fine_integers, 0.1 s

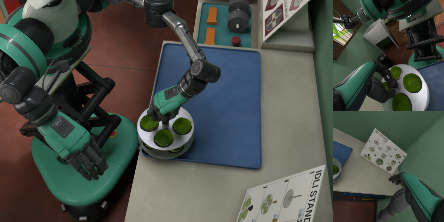R 447 -396 318, 0 0 -100, 99 -10 0, 96, tips 15 -12 123, 21 106 124, 4 106 125, -13 107 122, -28 104 102. L 507 -95 143, -1 -1 -100, 83 55 -1, 29, tips 16 -25 124, 24 -70 126, 6 -68 125, -10 -42 56, -22 -41 51. Base. Camera 827 -714 1073, -28 54 -79, 90 44 -1
44697,-39597,31809,-23289,-21028,26,9600,1496,-1204,12306,2110,10565,12424,396,10633,12532,-1253,10669,12163,-2814,10436,10223,50749,-9484,14266,-14832,-27637,211,2924,1603,-2472,12407,2442,-7002,12554,634,-6789,12476,-1000,-4157,5615,-2221,-4091,5113,0,0,0

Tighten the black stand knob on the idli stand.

44719,-39451,31867,-23292,-21034,29,9600,1492,-1200,12307,2113,10562,12425,393,10631,12533,-1256,10666,12164,-2816,10434,10224,50779,-9351,14224,-9950,-29788,87,3747,1503,-1972,12407,2442,-7501,12554,634,-7389,12476,-1000,-4057,5815,-2121,-4091,5213,-6,4,-4
